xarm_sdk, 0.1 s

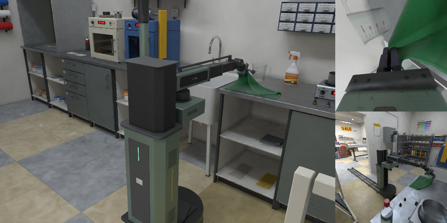R 901 -51 985, 85 -3 -53, -53 2 -85, 5. Base. Camera -1202 -900 1485, 74 57 -36, 62 -79 1
arm.set_servo_cartesian([900.6, -51.2, 985.2, -122.1, 0.1, -91.9])
arm.set_gripper_position(44)
base.move(0.0, 0.0, 0.0)

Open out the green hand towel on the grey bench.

arm.set_servo_cartesian([925.1, -51.6, 962.7, -131.0, -0.2, -91.9])
arm.set_gripper_position(49)
base.move(-0.1, 0.1, 0.0)
